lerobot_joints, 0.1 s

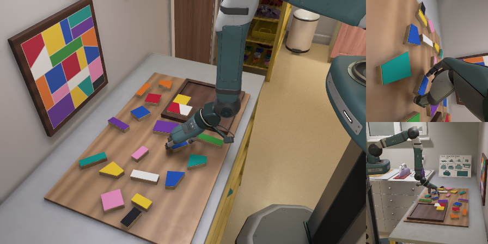R joints 7 63 119 -47 -40, 535 -70 36, 18 -41 -89, 92 40 0, 42, tips 15 8 124, 15 86 125, 6 44 74. Torso joints 763. Base. Camera 492 621 746, 3 -75 -66, -100 -5 0
{"j1.pos": 7.1, "j2.pos": 63.5, "j3.pos": 119.0, "j4.pos": -46.8, "j5.pos": -39.8, "grip.pos": 44, "thumb_x.pos": 15.1, "thumb_y.pos": 7.8, "thumb_z.pos": 124.0, "index_x.pos": 15.2, "index_y.pos": 85.8, "index_z.pos": 125.2, "middle_x.pos": 6.5, "middle_y.pos": 43.6, "middle_z.pos": 73.7, "t1.pos": 762.9, "forward.pos": 0.0, "left.pos": 0.0, "turn_left.pos": 0.0}

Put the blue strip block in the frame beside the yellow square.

{"j1.pos": 7.1, "j2.pos": 63.5, "j3.pos": 119.0, "j4.pos": -46.8, "j5.pos": -39.8, "grip.pos": 35, "thumb_x.pos": 15.1, "thumb_y.pos": 13.8, "thumb_z.pos": 124.0, "index_x.pos": 15.2, "index_y.pos": 79.8, "index_z.pos": 125.2, "middle_x.pos": 6.5, "middle_y.pos": 43.6, "middle_z.pos": 73.8, "t1.pos": 763.0, "forward.pos": 0.0, "left.pos": 0.0, "turn_left.pos": 0.0}
